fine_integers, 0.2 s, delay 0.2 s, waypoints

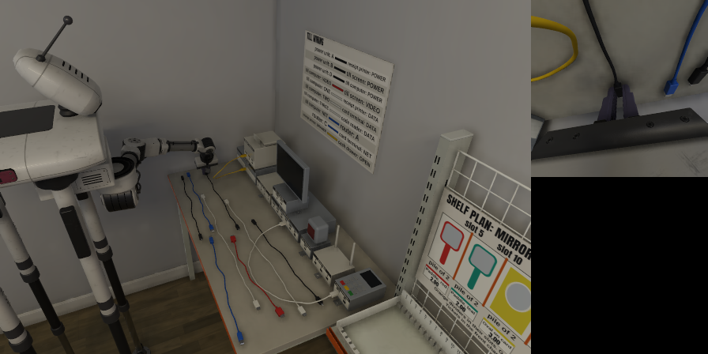R 657 535 816, 0 42 -91, -100 -1 0, 12. Base. Camera 290 -1094 1850, 34 77 -55, 92 -40 0
65655,53502,81575,-19944,19700,4361,1177,0,0,0

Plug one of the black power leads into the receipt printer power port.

66999,52639,86102,-17842,21339,3898,0,12,-31,2
